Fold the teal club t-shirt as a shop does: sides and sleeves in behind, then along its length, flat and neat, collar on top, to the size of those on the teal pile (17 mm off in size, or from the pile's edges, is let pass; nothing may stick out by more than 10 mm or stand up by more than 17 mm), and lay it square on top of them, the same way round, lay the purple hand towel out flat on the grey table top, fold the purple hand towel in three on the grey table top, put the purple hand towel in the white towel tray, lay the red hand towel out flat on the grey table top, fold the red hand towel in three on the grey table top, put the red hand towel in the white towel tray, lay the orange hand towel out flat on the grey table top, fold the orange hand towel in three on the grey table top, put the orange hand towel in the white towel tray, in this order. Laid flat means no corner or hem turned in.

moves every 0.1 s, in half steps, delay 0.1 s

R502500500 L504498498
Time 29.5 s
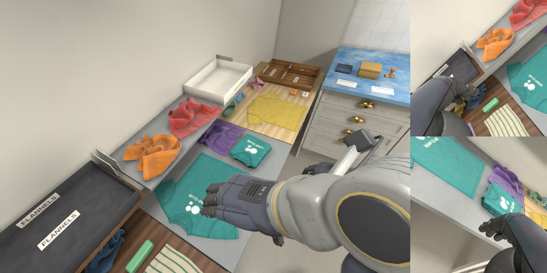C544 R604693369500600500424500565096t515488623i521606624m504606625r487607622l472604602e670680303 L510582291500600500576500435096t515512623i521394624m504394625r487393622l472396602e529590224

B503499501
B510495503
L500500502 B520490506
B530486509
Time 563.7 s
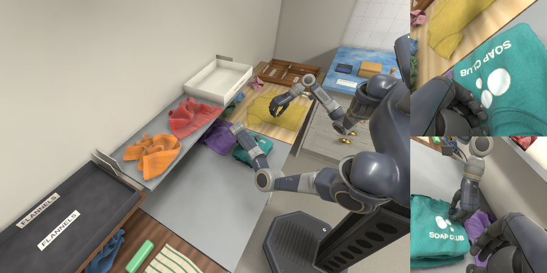C544 R589688481479598495405479476010t515534625i521560625m504559625r488560621l472562609e670685449 L540723455492599492451489413000t515459623i521445624m504444624r487448622l472445610e550672364

L498502498t501492497
L498502496t499507502i500498501m500498501r500495500l500496500
L498502496
L498500496l500496500
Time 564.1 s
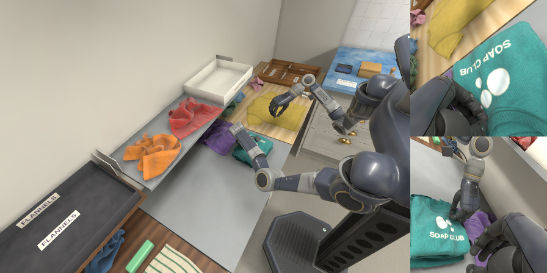C544 R589688481479598495405479476010t515534625i521560625m504559625r488560621l472562609e670685449 L539724455492599492451489413000t515458623i521445625m504445624r487446622l472444609e550672364

L498498494t500503501
L496498494
L494500492
L494500492
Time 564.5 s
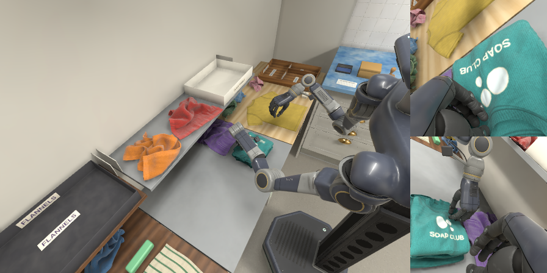C544 R589688481479598495405479476010t515534625i521560625m504559625r488560621l472562609e670685449 L538724454492599492451489413004t515463624i521443625m504444625r487443622l472441609e550672363

L494500492
L494498490
L494498490i500501500
L494500490
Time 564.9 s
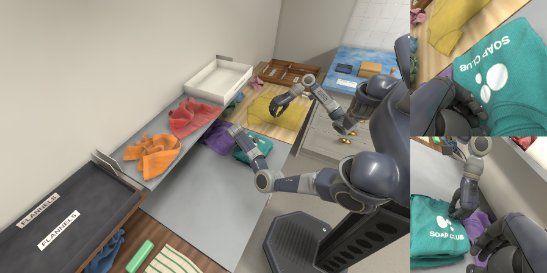C544 R589688481479598495405479476010t515534625i521560625m504559625r488560621l472562609e670685449 L537724453492599492451489413004t515463624i521443626m504444625r487443622l472441610e549672362

L494500490
L496498492
hold
hold
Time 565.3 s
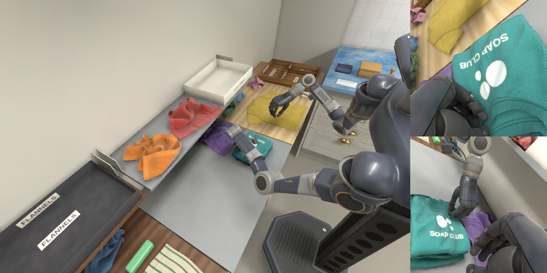C544 R589688481479598495405479476010t515534625i521560625m504559625r488560621l472562609e670685449 L536724452492599493451489413004t515463624i521444626m504444625r487443622l472441610e549673361

hold
hold
hold
hold
hold
hold
Li500501499
hold
Li500500499
hold
hold
hold
hold
Li500500501
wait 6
Li500501500
hold
hold
hold
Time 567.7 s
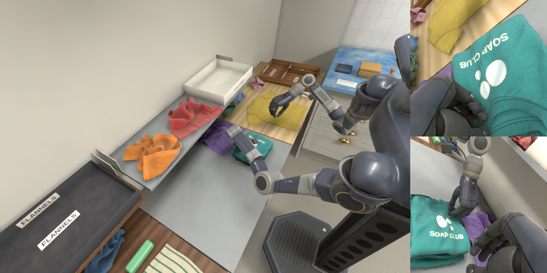C544 R589688481479598495405479476010t515534625i521560625m504559625r488560621l472562609e670685449 L536724451492599492451489413004t515463624i521444626m504444625r487443622l472441610e549673361

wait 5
L494500490i500500499
L490500486
L488500486
L488498486
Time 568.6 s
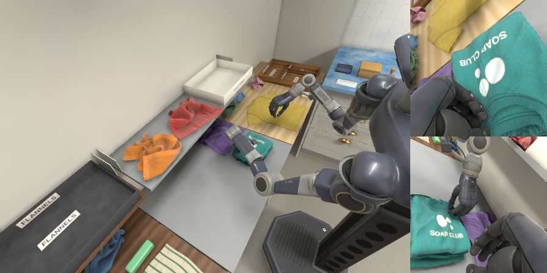C544 R589688481479598495405479476010t515534625i521560625m504559625r488560621l472562609e670685449 L534724450492599492451489413004t515463624i521444625m504444625r487443622l472441610e549673360

L488498486
L490498488
L492498488
L492498488e490496494
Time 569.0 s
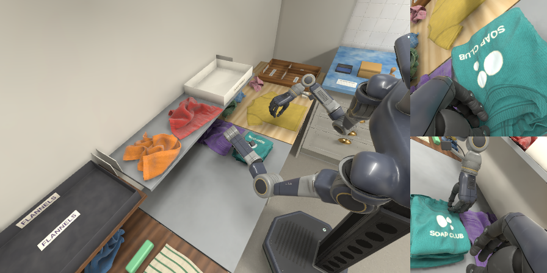C544 R589688481479598495405479476010t515534625i521560625m504559625r488560621l472562609e670685449 L531724447492599492451489413004t515463624i521444625m504444625r487443622l472441610e548674359

L492500488
L492498488
L494498488
L494496490
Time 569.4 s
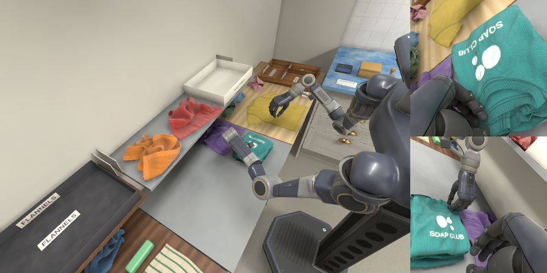C544 R589688481479598495405479476010t515534625i521560625m504559625r488560621l472562609e670685449 L530724445492599493451489413004t515463624i521444625m504444625r487443622l472441610e547674357

L496486492
L498474492
L498460490
L498450490502500498500t500503500i500497500m500497500r500497500l500497500
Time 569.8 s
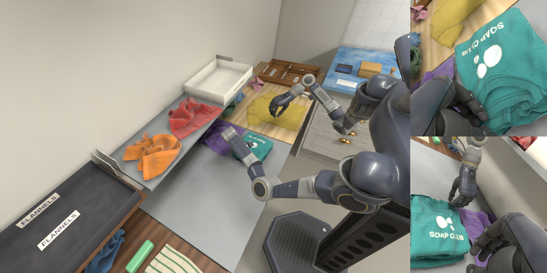C544 R589688481479598495405479476010t515534625i521560625m504559625r488560621l472562609e670685449 L529718444492599493451490413004t515463624i521444625m504444625r487443622l472441610e546673356

L496448484508490496500
L496448478516478492500t500504500i500495501m500495500r500495500l500496500
L496450468520474490500t501504500i500495500m500496500r500496500l500496500
L494448460520472490500t501504500i500496500m500496500r500496500l500496500
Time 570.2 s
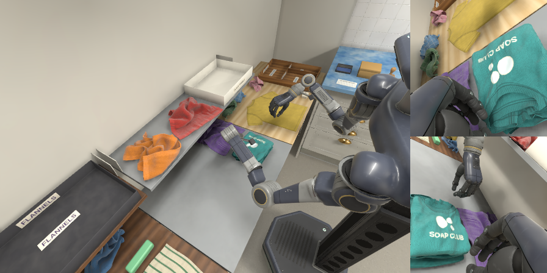C544 R589688481479598495405479476010t515534625i521560625m504559625r488560621l472562609e670685449 L528708440497600502463501407013t515467624i521439625m504439625r487438622l472437610e546678348

L494446454520472492500t500506500i500495500m500495500r500495500l500495500
L494446450520474492500
L494444446518474490500t500506500i500494500m500494500r500494500l500494500
L494446444518476490500i500496500
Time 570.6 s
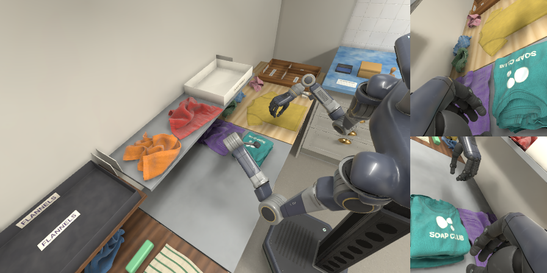C544 R589687480479598495405479476010t515534625i521560625m504559625r488560621l472562609e670685449 L527696430501598517484517403025t515473624i521433625m504433625r487433622l472431610e552686338

L496466464510486496500
L498488486502496498500
hold
L500500500500500500500
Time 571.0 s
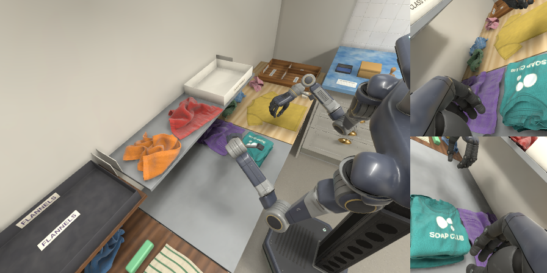C544 R589687480479598495405479476010t515534625i521560625m504559625r488560621l472562609e670685449 L526691426503597522491522403030t515476624i521431625m504430625r487430622l472428610e554688335

R498502494502498498500t500501499i500501500m500501500r500499500l500499500
R484514474504488494500i500499500m500499500
R468526454506478490500t500501500i500498500r500498500l500498500
R460532446508474490500t500505499m500499500
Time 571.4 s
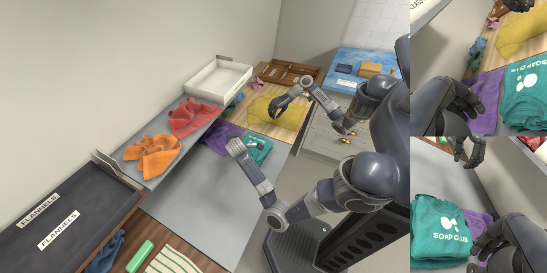C544 R585691476484599496407483467009t515535624i521559625m504559625r488559621l472561609e668685450 L526691426502597522491522403030t515476624i521431625m504430625r487430622l472428610e555688335

R460534446508472490500t500501500i500498500m500498500e482494516 L500500498
R464534448508472488500t500505499i500498500r500499500
R466532452510474488500t500500501r500499500l501499500
R468530452508474490500t500504499i500498499r500499500
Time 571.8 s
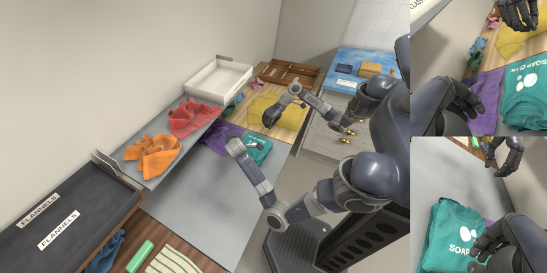C544 R577699465493600500415494447003t515539624i521557625m504557625r488558621l472560609e663684454 L526691426502597522491522403030t515476624i521431625m504430625r487430622l472428610e555688335

R468528454508474490500t500498500i500501500
R468528454508476492500t500498500i500500501
R468530452508478492500
R470528452508480492500i500499500
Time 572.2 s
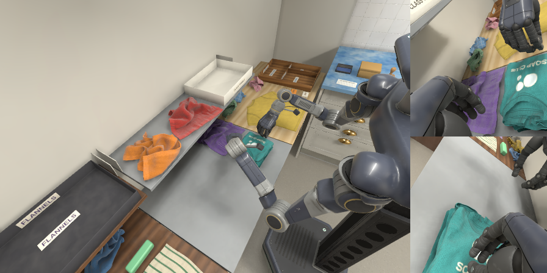C544 R569706454501600506428505431004t515537624i521556626m504557625r488557621l473559609e656682457 L526691426502597522491522403030t515476624i521431625m504430625r487430622l472428610e555688335

R470526454508480494500
R472528456510480494500
R474526460510480494500e464486518
R480526470508480492500
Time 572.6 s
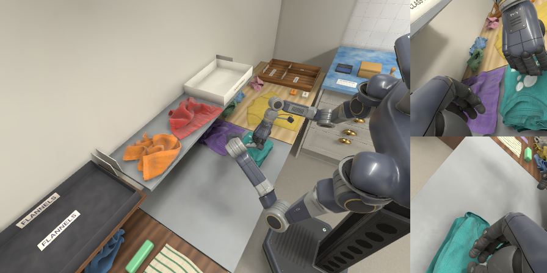C544 R564712446504599513438513422004t515537624i521556625m504557625r488557621l473559609e648680460 L526691426502597522491522403030t515476624i521431625m504430625r487430622l472428610e555688335

R488524478506482494500
R494526486504488496500
R498526492
R500526494
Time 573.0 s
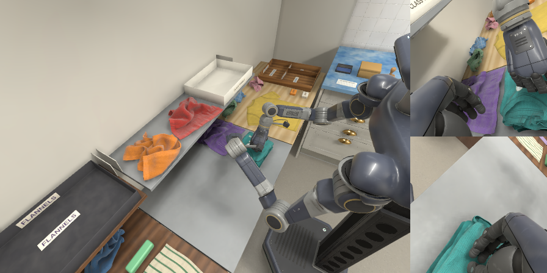C544 R562718443507598516446518418004t515537624i521556625m504557625r488557621l473559609e644680461 L526691426502597522491522403030t515476624i521431625m504430625r487430622l472428610e555688335

R500526496
R500520496
R500514496r500497500l500497500
R498506496t500504499i500497499m500499500r500494500l500494500
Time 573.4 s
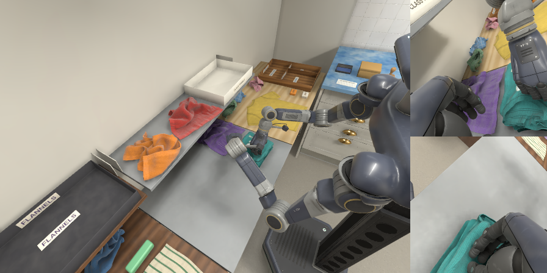C544 R561723442507598516446517418004t515537624i521556625m504557625r488556621l473558609e644681459 L526691426502597522491522403030t515476624i521431625m504430625r487430622l472428610e555688335

R498500494t501508497i500495498m500498499
R498498492t501508497
R496498490
R496500488t500505499
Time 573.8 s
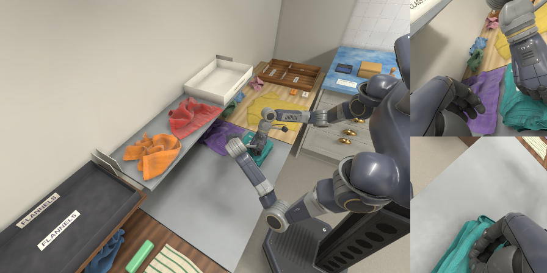C544 R561723441507598516446517418000t516543622i521553624m504555624r488551621l473553609e643681459 L526691426502597522491522403030t515476624i521431625m504430625r487430622l472428610e555688335

R496500490t501506498i499497499m500499500
R496498488i499496499
R496498488t501504499i500497499
R496498488t501502499i500497499
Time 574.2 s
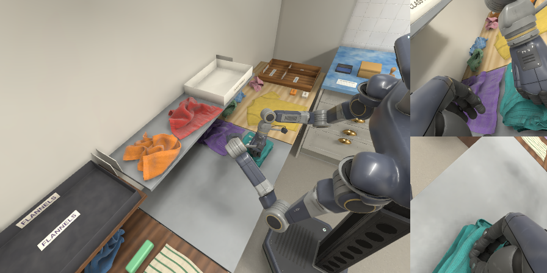C544 R559723438507598516446517418000t515544622i521553624m504554624r488551621l473553609e642681458 L526691426502597522491522403030t515476624i521431625m504430625r487430622l472428610e555688335

R496500486t500494502i500503501m500502501r500506500l500505500
R494500484t500494502i500503501
R494498486m500502501l500505500
R498498492
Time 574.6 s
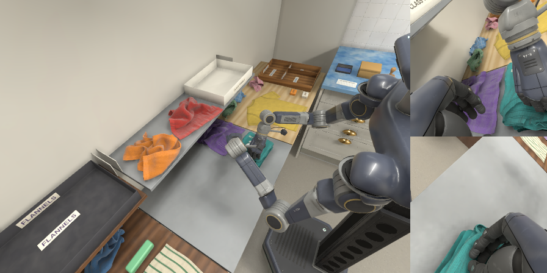C544 R558723436507598516446517418002t515538624i521556625m504556625r488557621l473558609e641682458 L526691426502597522491522403030t515476624i521431625m504430625r487430622l472428610e555688335

hold
hold
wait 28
R500502498
hold
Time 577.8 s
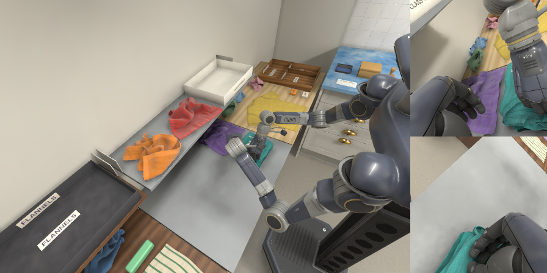C544 R558723436507598516446517418003t515538624i521556625m504556625r488557621l473559609e641682458 L526691426502597522491522403030t515476624i521431625m504430625r487430622l472428610e555688335

R502502496
R502502496
R500502496
R498500496
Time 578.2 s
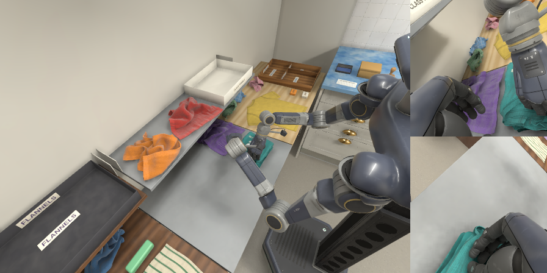C544 R558724435507598516446517418003t515538624i521556625m504556625r488557621l473559609e640682458 L526691426502597522491522403030t515476624i521431625m504430625r487430622l472428610e555688335

R498500494
R498500494
R498500492
R498498490
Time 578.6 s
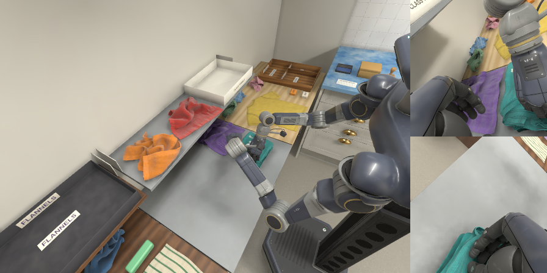C544 R557724434507598516446517418003t515538624i521556625m504556625r488557621l473559609e640682457 L526691426502597522491522403030t515476624i521431625m504430625r487430622l472428610e555688335

R498498488i500501500
R496500488
R496500486
R496498488
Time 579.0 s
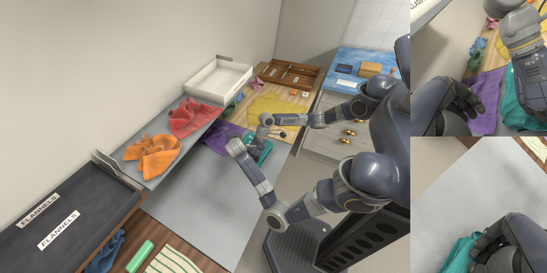C544 R556724432507598516446517418003t515538624i521556625m504556625r488557621l473559609e638682457 L526691426502597522491522403030t515476624i521431625m504430625r487430622l472428610e555688335

R498498492
hold
hold
Ri500502501
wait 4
R500490498i501500500
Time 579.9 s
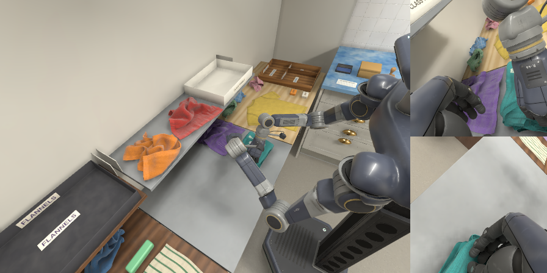C544 R555724431507598516446517418004t515538624i521557626m504556625r488557621l473559609e638682457 L526691426502597522491522403030t515476624i521431625m504430625r487430622l472428610e555688335

R502480498
R502474500i500499500
R502472500
R502472498
